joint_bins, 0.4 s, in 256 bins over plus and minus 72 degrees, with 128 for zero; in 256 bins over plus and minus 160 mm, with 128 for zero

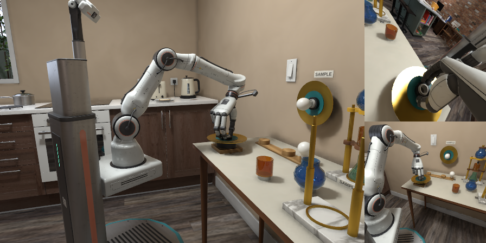R joints 23 28 84 -61 127 111, 477 -264 78, 0 -1 -100, -100 -6 0, 47, tips 22 30 176, 34 98 177, 10 99 177, -14 61 79, -31 59 72. Torso joints 332. Base. Camera -427 -929 366, 66 73 -19, 74 -68 -3

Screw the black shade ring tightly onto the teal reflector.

138 135 117 141 144 153 60 128 128 128 128 129 129 128 128 128 128 128 128 128 128 128 128 128 128 128
